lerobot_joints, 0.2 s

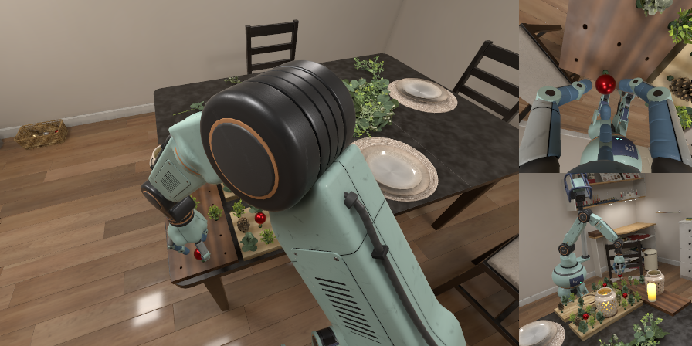R joints -33 30 105 -7 43 133, 371 262 110, -7 -4 -100, -8 -100 4, 46, tips 0 -31 147, 27 16 147, -26 15 147. Torso joints 250. Base. Head -18 48. Camera 49 186 736, 63 -21 -74, -31 -95 0
{"j1.pos": -33.4, "j2.pos": 29.6, "j3.pos": 104.6, "j4.pos": -6.9, "j5.pos": 43.0, "j6.pos": 133.0, "grip.pos": 32, "thumb_x.pos": 0.0, "thumb_y.pos": -31.1, "thumb_z.pos": 146.7, "index_x.pos": 27.0, "index_y.pos": 15.6, "index_z.pos": 147.0, "middle_x.pos": -26.3, "middle_y.pos": 15.4, "middle_z.pos": 146.8, "t1.pos": 250.2, "forward.pos": 0.0, "left.pos": 0.0, "turn_left.pos": 0.0, "pan.pos": -18.1, "tilt.pos": 48.1}

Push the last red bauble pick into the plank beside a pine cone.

{"j1.pos": -33.2, "j2.pos": 31.7, "j3.pos": 104.9, "j4.pos": -7.2, "j5.pos": 40.7, "j6.pos": 133.2, "grip.pos": 32, "thumb_x.pos": 0.0, "thumb_y.pos": -31.3, "thumb_z.pos": 147.1, "index_x.pos": 26.7, "index_y.pos": 15.0, "index_z.pos": 147.2, "middle_x.pos": -26.5, "middle_y.pos": 15.6, "middle_z.pos": 146.9, "t1.pos": 250.2, "forward.pos": 0.0, "left.pos": 0.0, "turn_left.pos": 0.0, "pan.pos": -18.1, "tilt.pos": 48.1}
